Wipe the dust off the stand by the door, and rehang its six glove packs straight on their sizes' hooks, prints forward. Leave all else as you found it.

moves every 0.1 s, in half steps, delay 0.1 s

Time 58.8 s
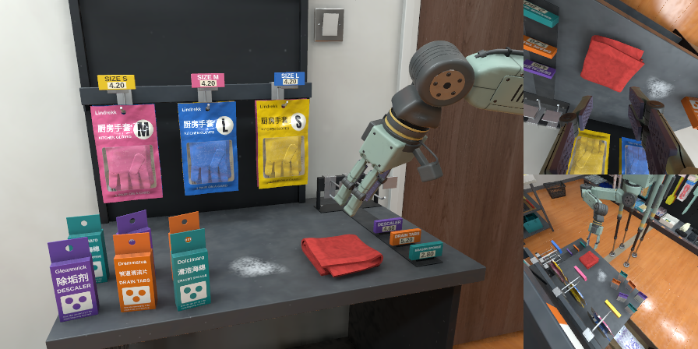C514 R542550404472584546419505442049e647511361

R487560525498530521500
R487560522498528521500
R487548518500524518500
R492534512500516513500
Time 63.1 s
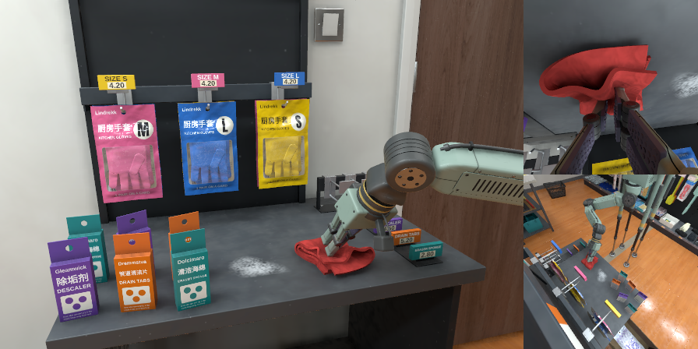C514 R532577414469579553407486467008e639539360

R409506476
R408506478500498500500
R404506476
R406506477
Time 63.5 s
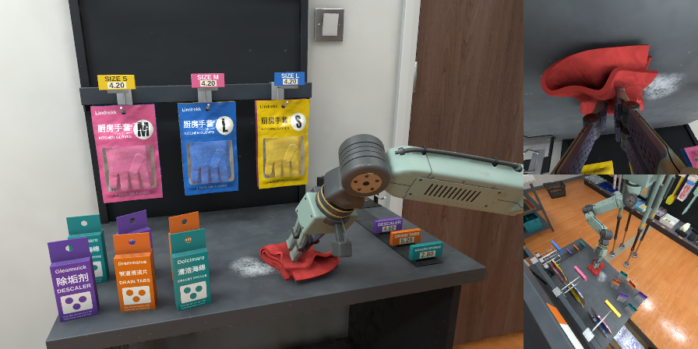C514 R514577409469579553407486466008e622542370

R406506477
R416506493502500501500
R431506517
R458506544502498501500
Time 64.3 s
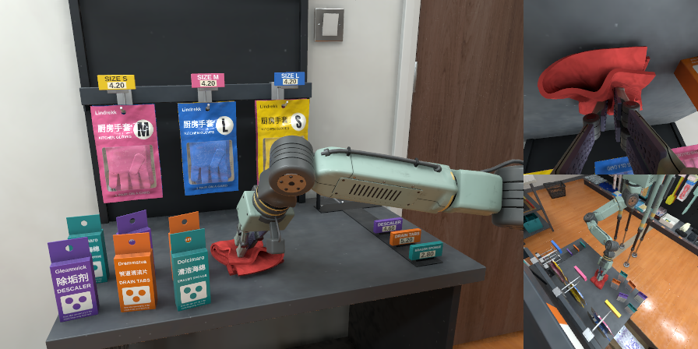C514 R491577416468578554407486466008e600543377

R553506466
R526506444497500496500
R496508437
R465508453
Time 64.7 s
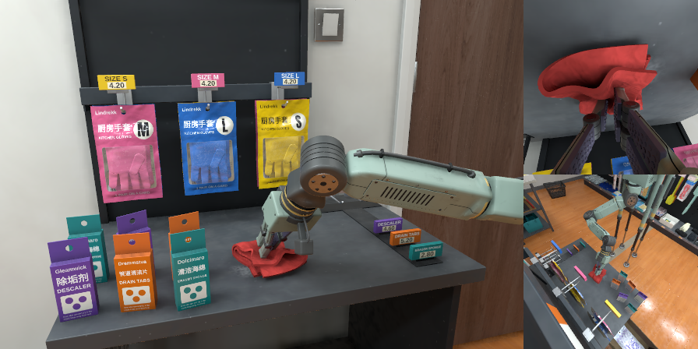C514 R501576412468578554407486466008e609546373

R440506477
R439506514500500500500
R456508547
R488506559
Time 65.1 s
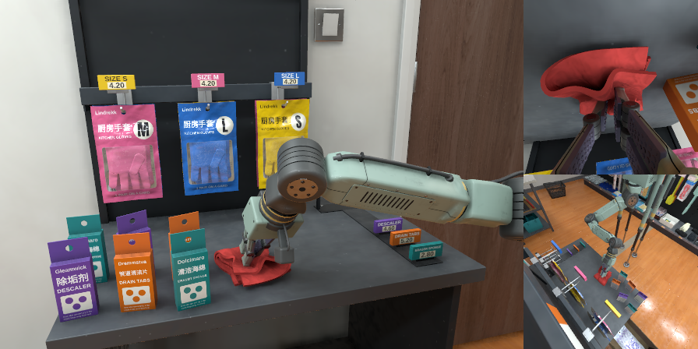C514 R491577408469578554407486466008e599547375

R522506549502498501500
R555506532
R580506515498500499500
R590506503
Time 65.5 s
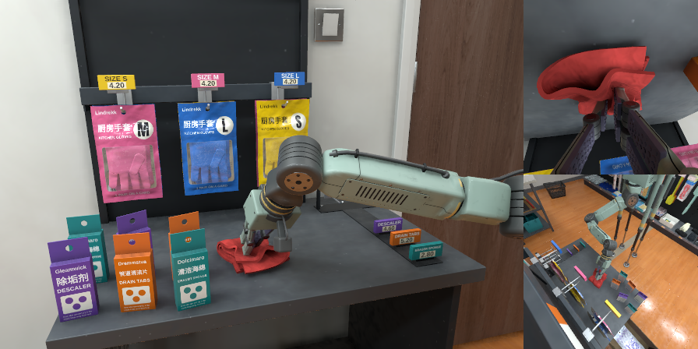C514 R495577418468577555407486465008e603547374

R597506499
R594508496497500496500
R596506492
R595506490496500496500
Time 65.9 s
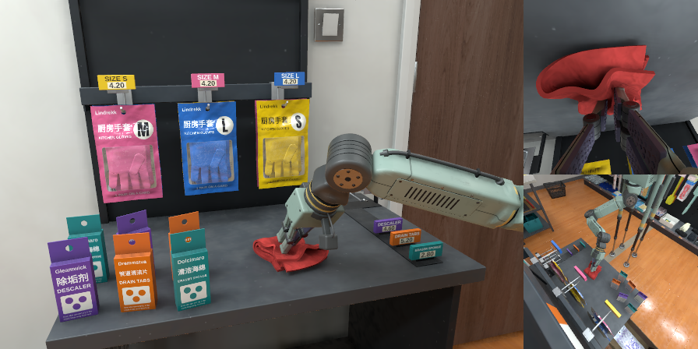C514 R517577417468578554407486465008e624551364

R594508491
R580508493
R559506494
R533506497
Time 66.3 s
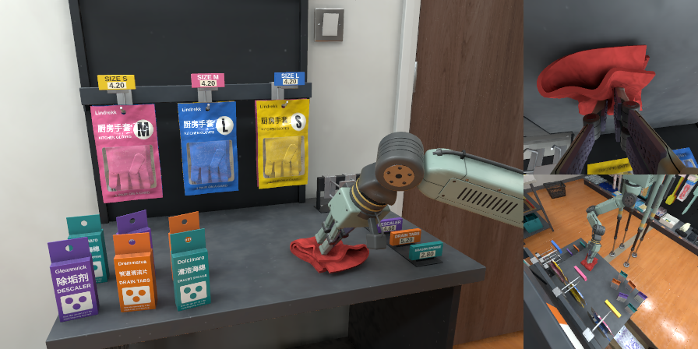C514 R533577416468579553407486465008e635552355

R514506498
hold
hold
R500500500500500500537
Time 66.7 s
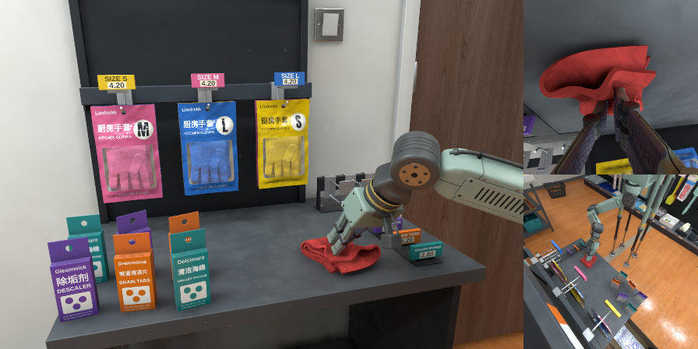C514 R537577415469579553407486466008e638552352

hold
hold
hold
hold
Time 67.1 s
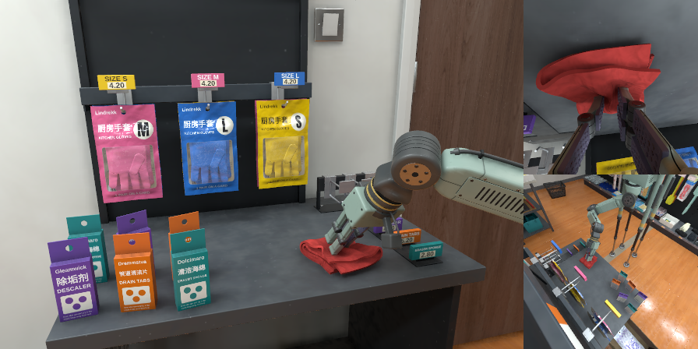C514 R537576415469579553407486466022e638552352

hold
hold
hold
hold
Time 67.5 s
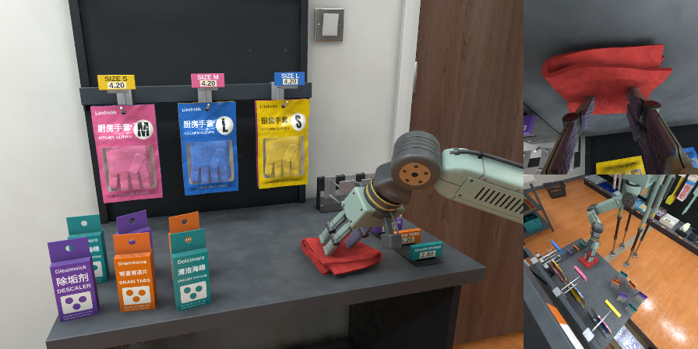C514 R537576415469579553407486466045e638552352

R501494498498500499500
R501482494
R503454486498502499500
R504424479497504501469e496468525
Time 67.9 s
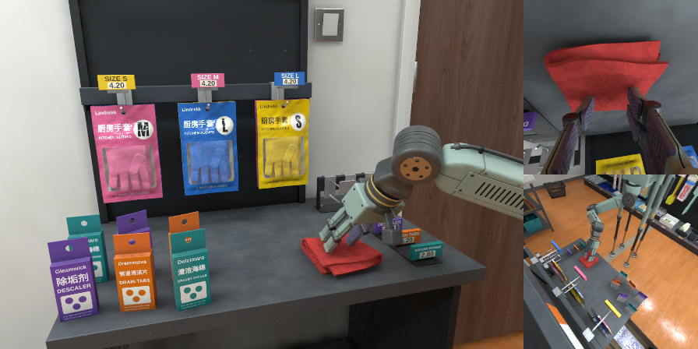C514 R538572413469580552407486466045e638550354

R500412478493510505500e492460534
R496418482487518509500
R492434489482524509500
R487448494479528510500
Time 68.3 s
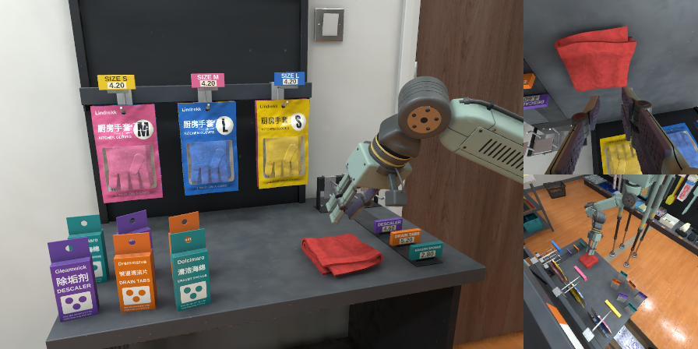C514 R537556410471582550405480476025e636544359

R487456495480530512500
R487456495480530512500e472472533
R488456496480530512500e486444533
R487456495480528512500e498426530
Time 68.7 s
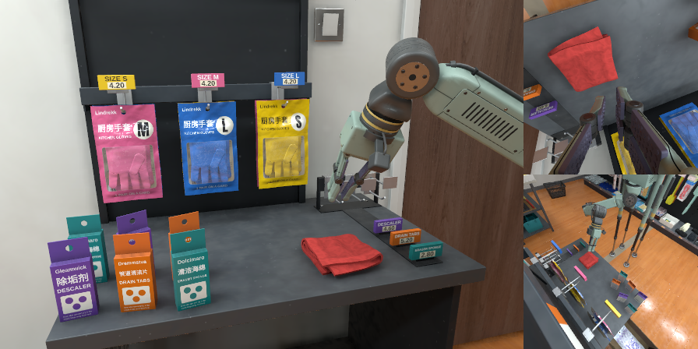C514 R535546409473586543405470502014e629539367

R487456495480528512500e503418526
R487456495480528512500e501426521
R489456495480528512500e492448516
R489456495478530512500e493448514
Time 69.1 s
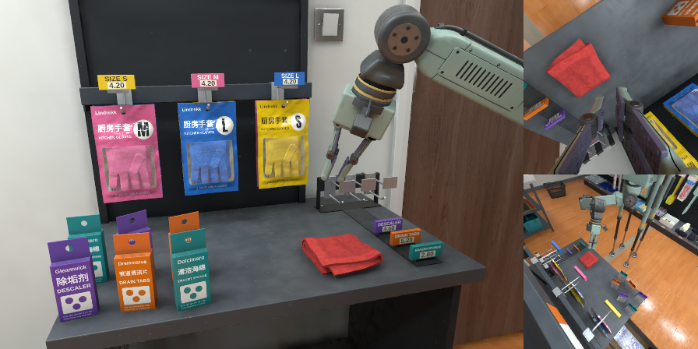C514 R532536408474590536411463527014e628523373

R487456495480530512500e487448513
R487456495480528512500e483464512
R487456495480528512500e487460509
R487456495480528512500e497448505
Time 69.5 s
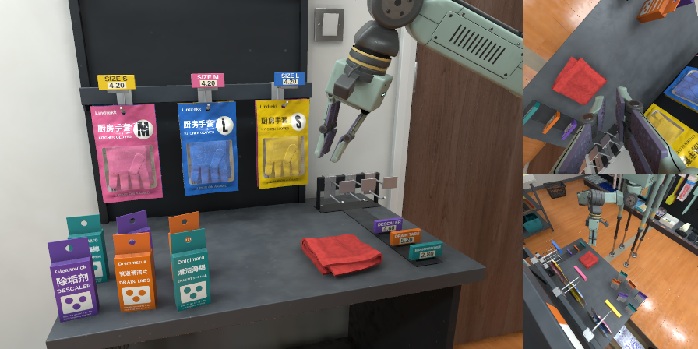C514 R529526406472592527423462551014e625513376

R487456495480530512500e495458506
R487454495479530514500
R487454495479528514500
R489458495480528512500
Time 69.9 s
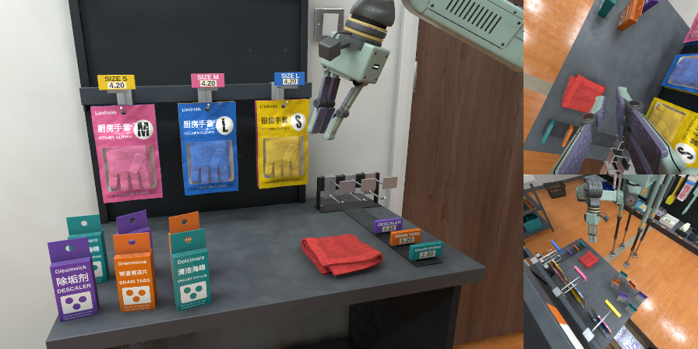C514 R526517405468593520440464572014e623504378

R488456496480530512500
R485456495480530512500e487476504
R485456495480528512500e496460498
R487454495480528512500e506450492
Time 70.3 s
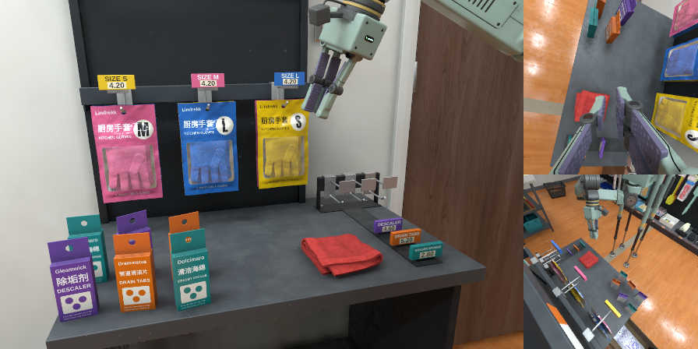C514 R523507404463592513461472588014e620500379

R488454496480528512500e500462496
R488458496480528512500e494476499
R488466496484522510500
R492476498489516508500
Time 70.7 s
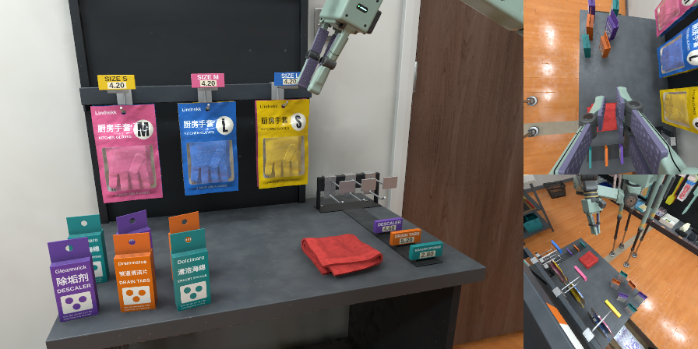C514 R521498403458590508483483597014e620492378

R496486498494508504500
hold
hold
hold
B505499502
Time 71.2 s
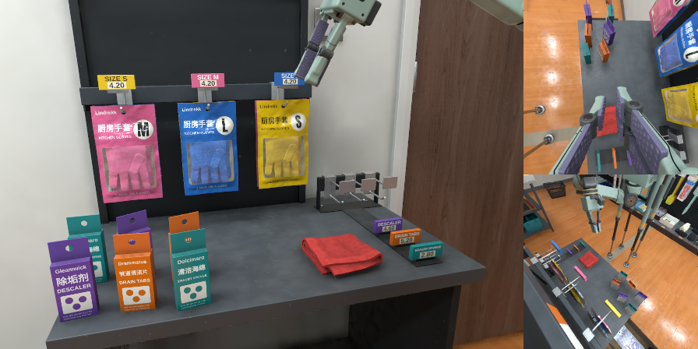C514 R520495403456590507488487598014e619491378

B516497506
B531495512
B545494518
B553493521
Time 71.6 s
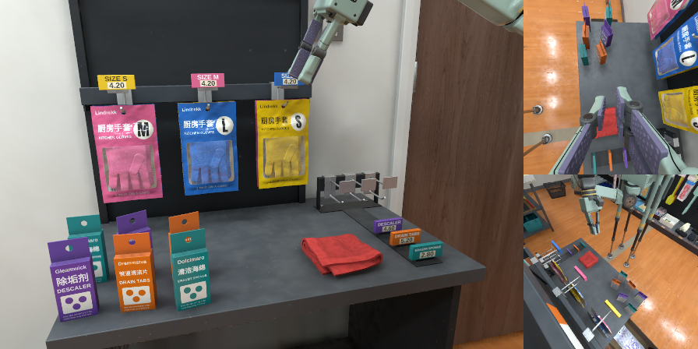C514 R516495408456589506486486598014e616491385

B556492522
B554492522
B547493519
B535495514
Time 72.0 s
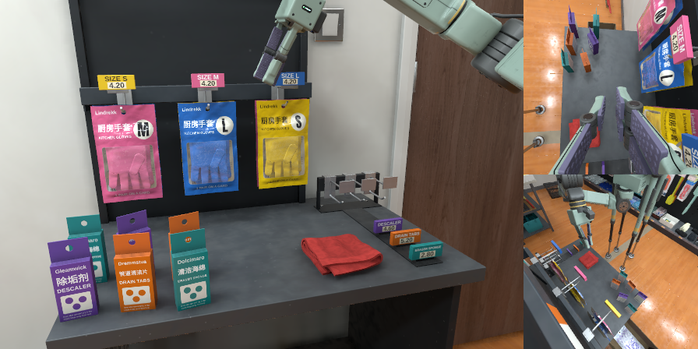C514 R501495425456590503480487597014e602491409

B521497508
hold
hold
hold
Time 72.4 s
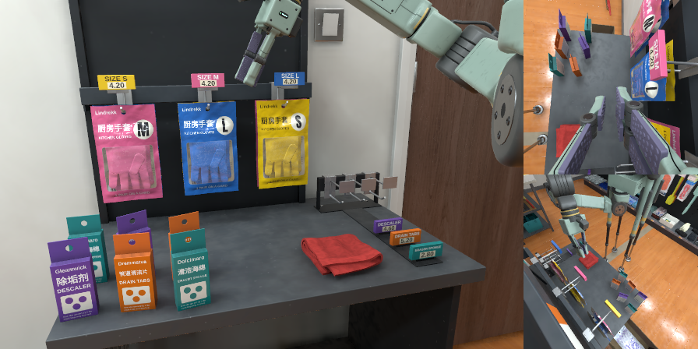C514 R494496433456590502477487596014e595491419

hold
hold
hold
hold
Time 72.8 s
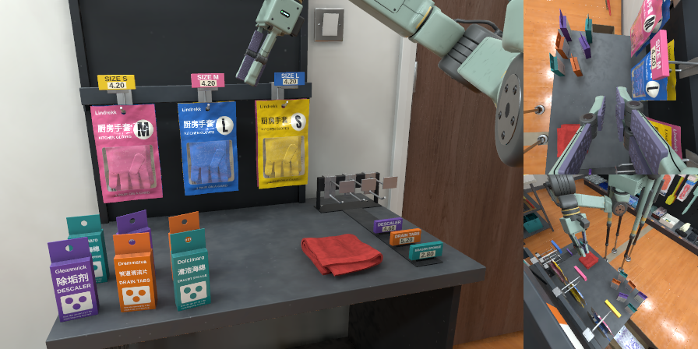C514 R494495432455590502477487596014e596491419

R504500506496500498500
R505498516495500497500
R498500539
R488502563498500499500
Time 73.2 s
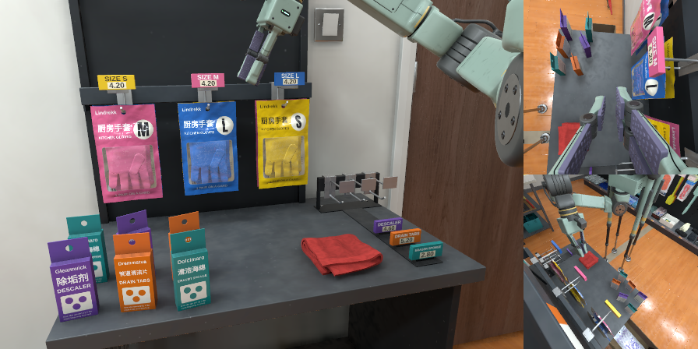C514 R495495435456590500477489597014e595490419

R480504580
R476504587
R477510580e462490505
R477516567498502499500
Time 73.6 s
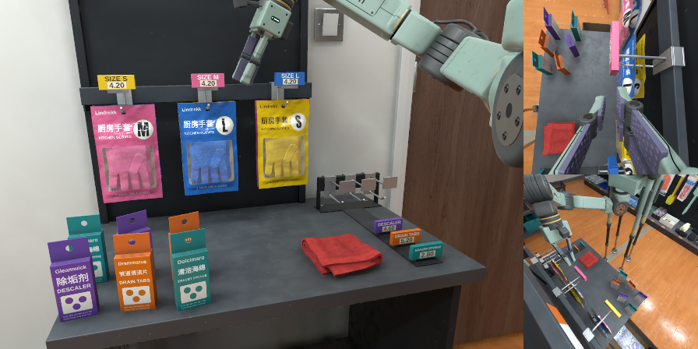C514 R491496452457590498477491597014e587490421

R480520544
R483520521498500499500
R492512507498500499500
hold
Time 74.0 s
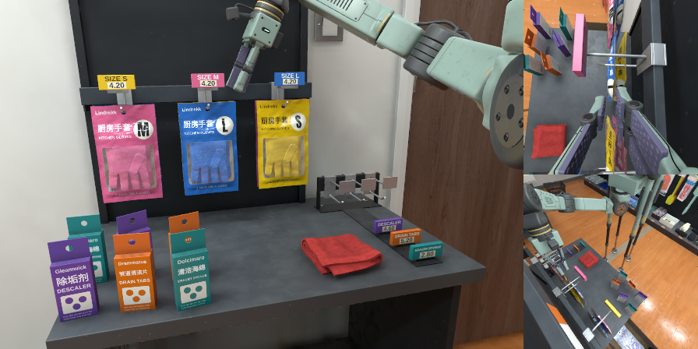C514 R487500460458591496477493597014e580490422

hold
R500500500
R499502502
R495512502497500501500
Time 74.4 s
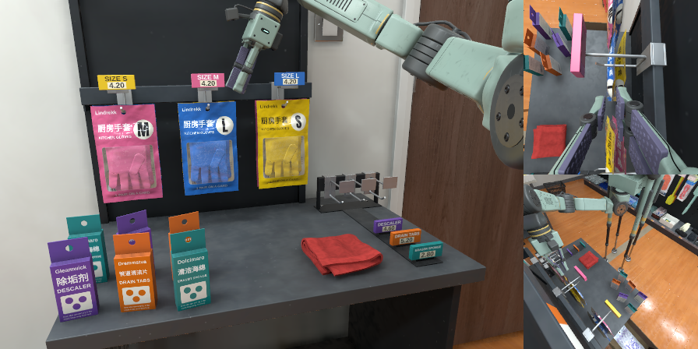C514 R487500460458591497477493597014e580490422

R488524501496500500500
R485534499494500499500
R482538500493500496500
R484534501495500497500
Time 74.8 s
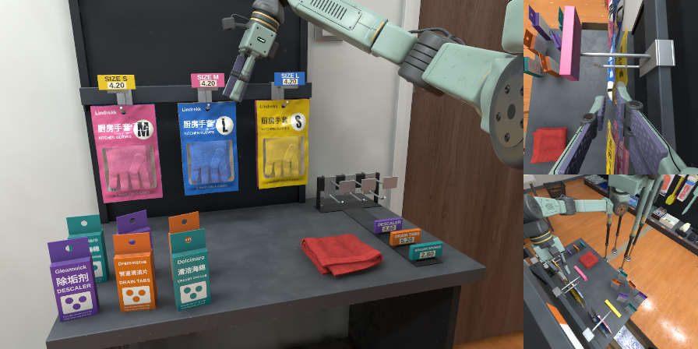C514 R484505460458590493477497597014e578492422

R487528500496500500500
R493516501
R497504501498500499500
hold
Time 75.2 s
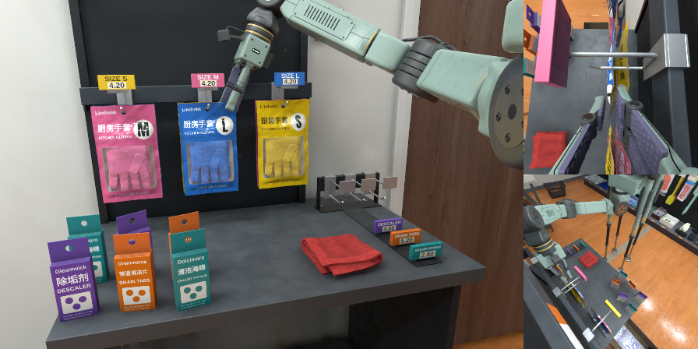C514 R482510460459591491477500597014e576495423

R499500497500500500486
hold
R500500500
hold
